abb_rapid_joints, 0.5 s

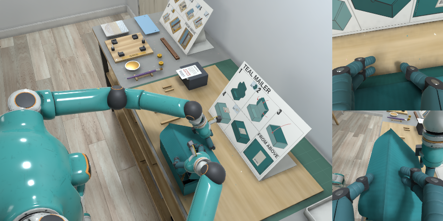R joints 70 52 -40 92 107 -66 34, 528 -52 175, 3 78 -63, 98 8 15, 53, tips 0 -36 146, 12 32 147, -12 35 147. L joints 89 21 -54 52 54 -75 123, 691 29 73, 40 -7 -91, -21 -98 -2, 48, tips 0 33 145, 12 -31 146, -12 -32 146. Torso joints 458. Base. Camera 211 -592 1091, 27 62 -74, 92 -40 0
T_ROB_R: MoveAbsJ [69.8,52.3,-39.9,92.0,107.3,-66.2,34.3], vmax, fine, tool0;
T_ROB_R: g_MoveTo 52.5;
T_ROB_R: Set_thumb [0.0,-35.9,145.9];
T_ROB_R: Set_index [11.5,32.0,146.8];
T_ROB_R: Set_middle [-11.5,35.5,146.9];
T_ROB_L: MoveAbsJ [88.5,21.2,-53.5,51.9,53.6,-74.9,123.2], vmax, fine, tool0;
T_ROB_L: g_MoveTo 47.9;
T_ROB_L: Set_thumb [0.0,33.3,145.5];
T_ROB_L: Set_index [11.5,-31.4,146.2];
T_ROB_L: Set_middle [-11.5,-32.0,146.2];
Set_torso [457.8];
Set_base [0.0,0.0,0.0];

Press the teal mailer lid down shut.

T_ROB_R: MoveAbsJ [64.6,55.9,-40.3,101.9,97.0,-54.0,27.5], vmax, fine, tool0;
T_ROB_R: g_MoveTo 40.4;
T_ROB_R: Set_thumb [0.0,-28.6,144.7];
T_ROB_R: Set_index [11.5,28.9,145.6];
T_ROB_R: Set_middle [-11.5,28.9,145.7];
T_ROB_L: MoveAbsJ [88.7,21.3,-53.6,52.1,53.5,-75.0,123.2], vmax, fine, tool0;
T_ROB_L: g_MoveTo 47.4;
T_ROB_L: Set_thumb [0.0,32.4,145.4];
T_ROB_L: Set_index [11.5,-31.6,146.0];
T_ROB_L: Set_middle [-11.5,-31.4,146.1];
